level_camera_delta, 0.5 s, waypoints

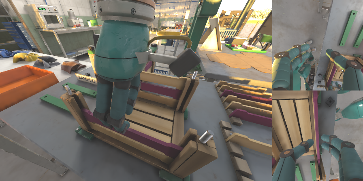R -23 148 113, -8 99 -10, -38 -12 -92, 18, tips 0 -18 145, 12 17 146, -12 17 147. L -344 42 75, 0 100 0, 28 0 96, 39, tips 0 29 145, 12 -27 146, -12 -28 147. Base. Head -5 38. Camera 294, 0 62 79, 100 0 0

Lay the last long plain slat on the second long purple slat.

R576430545500500500502t500500500i500501500m500501499 L500500500500501500501t500500500i500500500m500500500 B500500500 E505499
